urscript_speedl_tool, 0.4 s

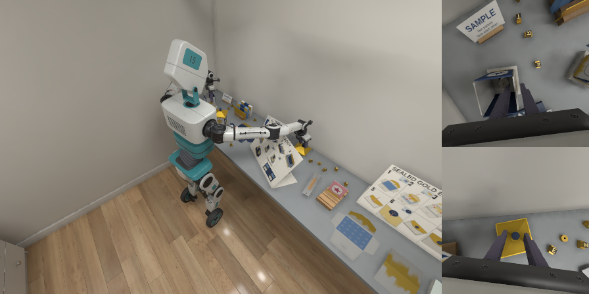R 614 1045 1007, 38 91 17, 41 0 -91, 46. L -127 996 1602, 0 100 0, 36 1 -93, 29. Base. Camera 1909, -2 72 69, 100 3 0

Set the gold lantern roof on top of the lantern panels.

speedl(in_tool([0.001, 0.001, 0.003, 0.00, 0.00, 0.00]), a=5) # right
rq_move(230) # right
speedl(in_tool([0.000, 0.000, 0.000, 0.00, 0.00, 0.00]), a=5) # left
rq_move(198) # left
set_base([0.000, 0.000, 0.000])
